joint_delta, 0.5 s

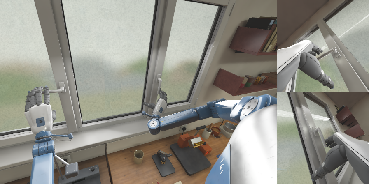R joints 13 60 -50 108 -49 -116 157, 605 -636 1398, 75 -65 -14, -45 -64 62, 136, tips 21 -16 175, 30 156 174, 5 149 178, -18 150 173, -40 147 146. L joints 44 8 -43 56 -152 -35 -168, 1001 -62 1498, 81 -59 -6, -9 -2 -100, 136, tips 21 16 175, 30 -149 177, 6 -149 178, -18 -150 173, -40 -147 146. Torso joints 849. Camera 274 216 1984, 41 -75 -52, -84 -53 9

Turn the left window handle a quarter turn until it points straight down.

R458511536510478523470498t500500500i511475507m500500500r500500500l500500500 L497505490506540520493500t500500500i500500500m500500500r500500500l500500500 T501
